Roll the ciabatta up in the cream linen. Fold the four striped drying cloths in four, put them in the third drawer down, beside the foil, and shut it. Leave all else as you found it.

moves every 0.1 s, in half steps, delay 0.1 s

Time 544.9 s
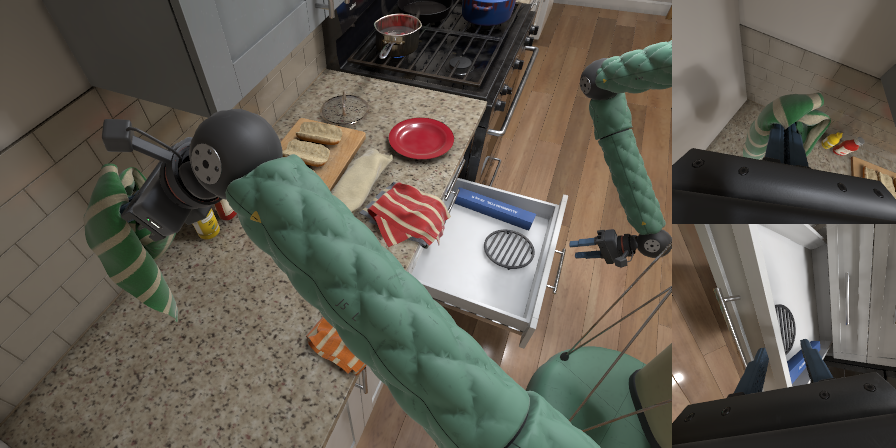C549 R664792464425558533447418523046e676678539 L421592343418553520523500597004e556610257

R457438518497494491500e489422547
R445442522497492491500e490418545
R435444525497492491500e492414546
R431446526497492491500e497414541
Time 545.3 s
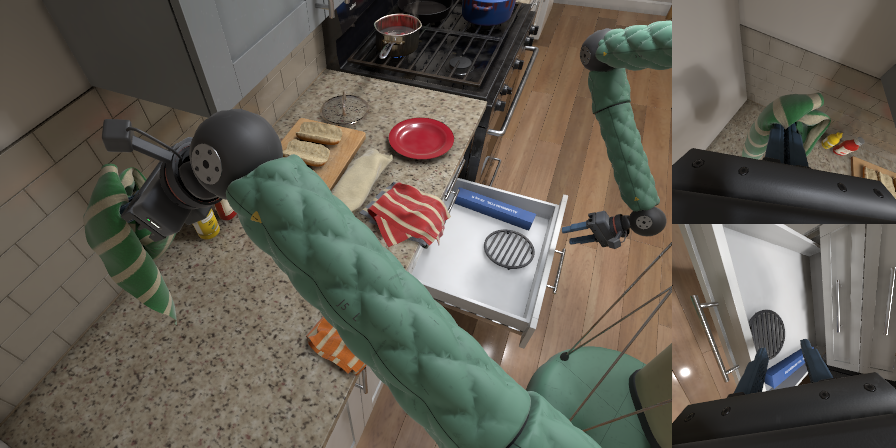C549 R653779469428564527440423522046e675661549 L421592343418553520523500597004e556610257

R424446528497492491500e500412538
R424450528497492491500e504416533
R424452526497494491500e506424527
R428452523497494491500e507430523
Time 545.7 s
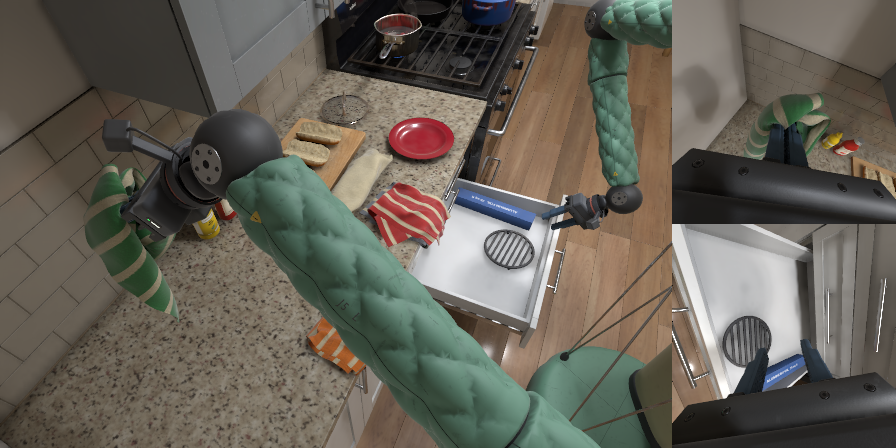C549 R636768475432571521433429521046e676642556 L421592343418553520523500597004e556610256

R431454518497492491500e508438520
R436452515497492491500e512442516
R444452510497492495500e510450514
R451450501499494497500
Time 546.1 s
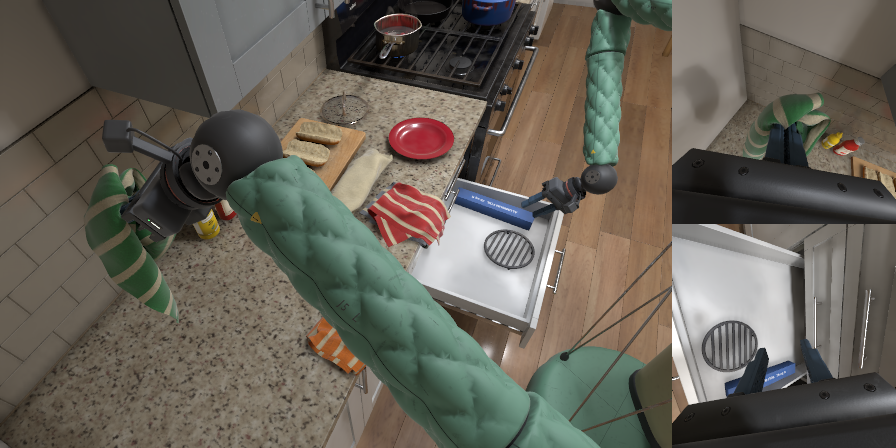C549 R621758480437576516427435519046e679630560 L421592343418553520523500597004e557610256

R452450491500494500500
R449448482501494504500
R446446472500494506500
R442446465502494507500
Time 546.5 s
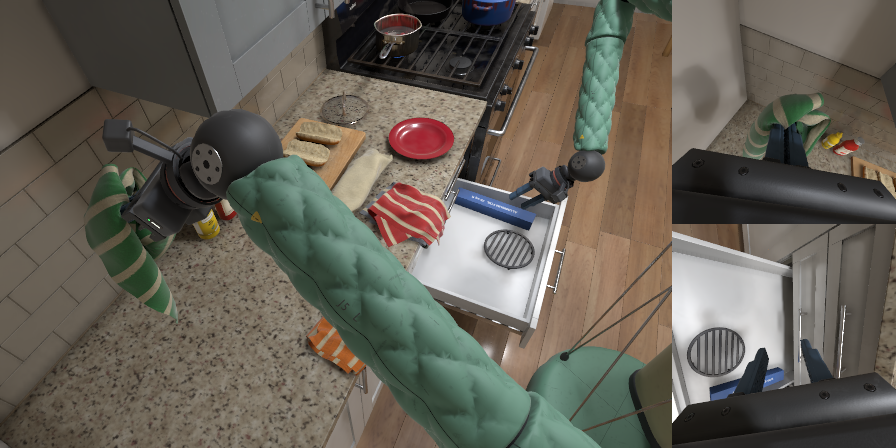C549 R610747477435575513427434515046e679626561 L421592343418553520523500597004e557610256

R439446455502494507500
R437448448500494506500
R437448442500494506500
R436450437502494507500e432522484
